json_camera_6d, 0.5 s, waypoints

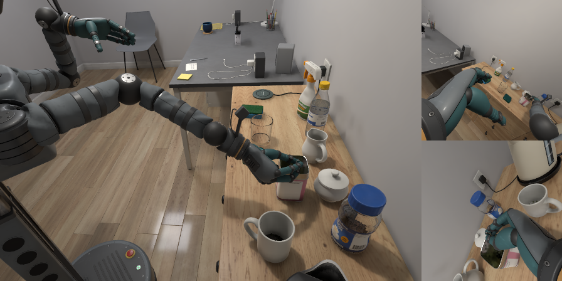R 218 62 636, 93 3 37, 20 80 -57, 0, tips 16 39 124, 23 51 126, 7 51 125, -10 43 56, -22 42 51. L -295 -307 776, 70 69 -18, -66 54 -52, 96, tips 15 12 123, 21 -106 124, 4 -106 125, -13 -107 122, -28 -104 102. Camera 590, -7 -79 -61
{"right": {"position": [0.218, 0.062, 0.636], "rotation": [0.308, -0.602, -0.736, 0.202, 0.798, -0.568], "gripper": 0.000, "thumb": [0.016, 0.039, 0.124], "index": [0.023, 0.051, 0.126], "middle": [0.007, 0.051, 0.125], "ring": [-0.010, 0.043, 0.056], "little": [-0.022, 0.042, 0.051]}, "left": {"position": [-0.295, -0.307, 0.776], "rotation": [0.260, -0.483, -0.836, -0.663, 0.540, -0.518], "gripper": 0.096, "thumb": [0.015, 0.012, 0.123], "index": [0.021, -0.106, 0.124], "middle": [0.004, -0.106, 0.125], "ring": [-0.013, -0.107, 0.122], "little": [-0.028, -0.104, 0.102]}}

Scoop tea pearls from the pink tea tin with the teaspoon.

{"right": {"position": [0.214, 0.054, 0.650], "rotation": [0.337, -0.517, -0.787, 0.198, 0.856, -0.477], "gripper": 0.000, "thumb": [0.018, 0.053, 0.119], "index": [0.022, 0.044, 0.123], "middle": [0.006, 0.046, 0.122], "ring": [-0.011, 0.042, 0.056], "little": [-0.021, 0.042, 0.051]}, "left": {"position": [-0.295, -0.307, 0.777], "rotation": [0.260, -0.482, -0.837, -0.663, 0.541, -0.518], "gripper": 0.096, "thumb": [0.015, 0.012, 0.123], "index": [0.021, -0.106, 0.124], "middle": [0.004, -0.106, 0.125], "ring": [-0.013, -0.107, 0.122], "little": [-0.028, -0.104, 0.102]}}
